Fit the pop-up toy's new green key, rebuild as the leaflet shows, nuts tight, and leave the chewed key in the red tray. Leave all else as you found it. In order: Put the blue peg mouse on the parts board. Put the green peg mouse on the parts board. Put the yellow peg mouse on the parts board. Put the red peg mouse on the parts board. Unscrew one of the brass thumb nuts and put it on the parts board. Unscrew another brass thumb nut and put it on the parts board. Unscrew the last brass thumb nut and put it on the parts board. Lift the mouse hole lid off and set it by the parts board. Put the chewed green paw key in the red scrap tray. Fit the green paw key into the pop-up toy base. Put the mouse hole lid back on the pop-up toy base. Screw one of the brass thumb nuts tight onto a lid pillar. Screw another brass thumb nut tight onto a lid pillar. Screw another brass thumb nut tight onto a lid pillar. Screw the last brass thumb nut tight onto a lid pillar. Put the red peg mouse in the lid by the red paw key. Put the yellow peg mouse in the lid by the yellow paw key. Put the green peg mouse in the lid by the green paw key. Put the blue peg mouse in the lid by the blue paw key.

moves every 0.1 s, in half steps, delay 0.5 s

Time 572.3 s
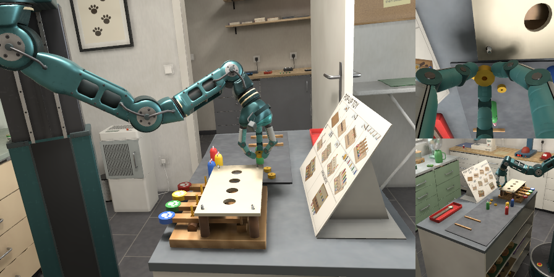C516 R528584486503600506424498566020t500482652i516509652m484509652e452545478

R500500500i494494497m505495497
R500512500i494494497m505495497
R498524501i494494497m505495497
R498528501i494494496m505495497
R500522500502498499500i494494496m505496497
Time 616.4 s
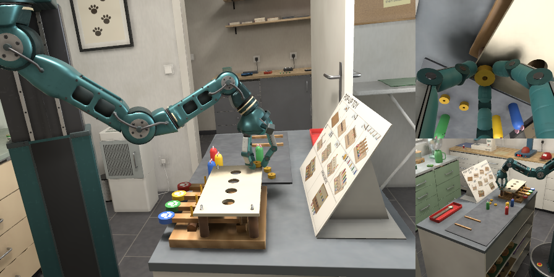C516 R526590483499600500402499518026t500480654i517510653m479512654e448551473

R489502499499580502500i486492494m508495496
R494502502498562501500m510494495
R499502502499534502500t500507497i490494495
hold
hold
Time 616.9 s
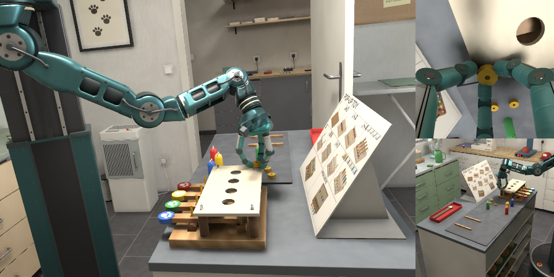C516 R527590483501600501444500583022t500480653i518511652m486508651e455540480

R499502502502500499500
R499502502i490495495m512492494
Ri490496495
Ri489496495m512492494
Rt500504498i494498497m507496497
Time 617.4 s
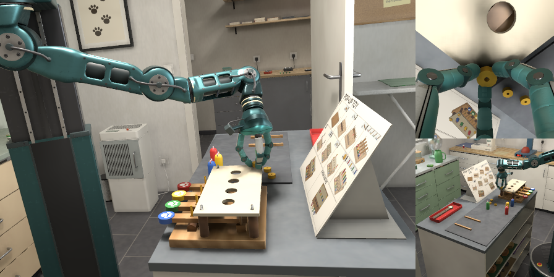C516 R526590482500600500493500600019t500485651i517510652m483510651e462526482

Rt500501500i499500500m501500500
Rt500499500i501500500m499500500
Rt500498500i501501500m499501500
R499486502t500498500i502501500m499501500
R501456502t500497500i503502500m498501500
R501444502t500492500i505503500m495503500
R500464500i504502500m496502500
Rt500494501
